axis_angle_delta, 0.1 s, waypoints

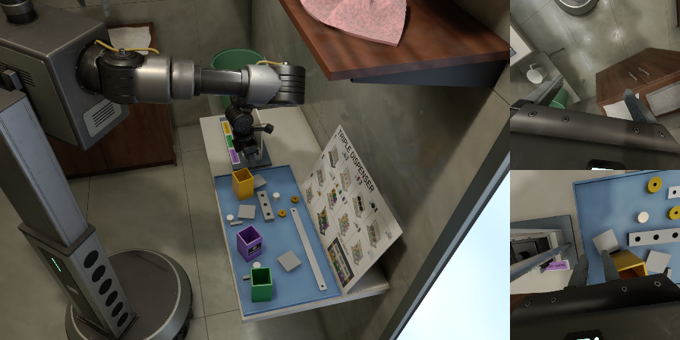R 397 -415 945, 16 -14 -98, -68 -73 -1, 26. L 540 329 1261, 0 0 -100, 0 100 0, 110. Camera -493 -888 1941, 62 32 -72, 47 -88 1

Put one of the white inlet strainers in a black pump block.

right position: -2.4 -7.1 -1.3; rotation: -0.37 -0.38 0.85 4.1; gripper: 3.2
left position: 0.1 0.0 0.0; rotation: 0.02 -0.04 1.00 0.6
